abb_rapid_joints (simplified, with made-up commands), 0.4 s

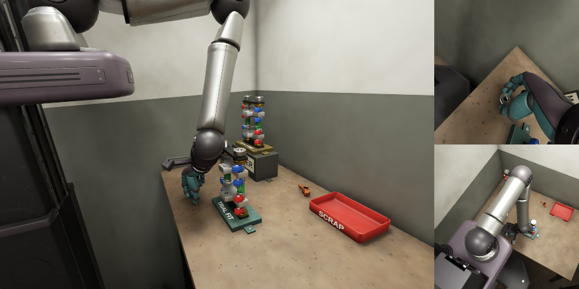R joints 0 88 -12 110 -82 -49 -26, 275 45 19, 0 0 -100, -15 99 0, 27, tips 16 26 124, 23 68 125, 7 68 125, -10 40 63, -21 40 57. Torso joints 904. Base. Camera 165 -512 372, 33 89 -30, 93 -36 -6
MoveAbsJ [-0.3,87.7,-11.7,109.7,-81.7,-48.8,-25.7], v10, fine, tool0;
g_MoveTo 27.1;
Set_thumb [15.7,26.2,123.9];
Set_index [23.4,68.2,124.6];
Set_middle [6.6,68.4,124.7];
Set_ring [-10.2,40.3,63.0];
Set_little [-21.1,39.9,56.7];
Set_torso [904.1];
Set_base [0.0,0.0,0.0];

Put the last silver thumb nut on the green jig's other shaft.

MoveAbsJ [-3.3,74.6,-14.4,118.0,-89.1,-49.8,-19.4], v150, fine, tool0;
g_MoveTo 10.9;
Set_thumb [15.4,33.8,122.5];
Set_index [23.4,64.7,124.4];
Set_middle [6.1,63.9,123.7];
Set_ring [-10.2,40.3,59.4];
Set_little [-21.3,40.5,53.5];
